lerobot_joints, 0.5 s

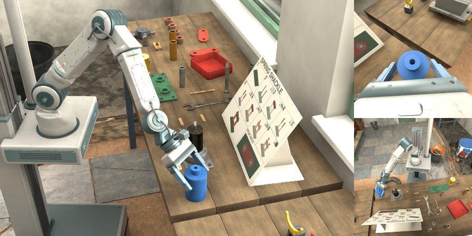R joints 5 37 -34 110 -61 -18 72, 603 -332 76, 60 -36 -71, -51 -86 1, 94. Torso joints 492. Base. Camera 625 -1486 1129, -6 81 -58, 100 5 -2
{"j1.pos": 5.3, "j2.pos": 37.3, "j3.pos": -33.9, "j4.pos": 110.1, "j5.pos": -60.8, "j6.pos": -18.0, "j7.pos": 71.5, "grip.pos": 85, "t1.pos": 492.1, "forward.pos": 0.0, "left.pos": 0.0, "turn_left.pos": 0.0}

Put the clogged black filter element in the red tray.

{"j1.pos": -1.5, "j2.pos": 18.8, "j3.pos": -35.1, "j4.pos": 124.6, "j5.pos": -63.7, "j6.pos": -14.2, "j7.pos": 65.5, "grip.pos": 85, "t1.pos": 492.1, "forward.pos": 0.0, "left.pos": 0.0, "turn_left.pos": 0.0}
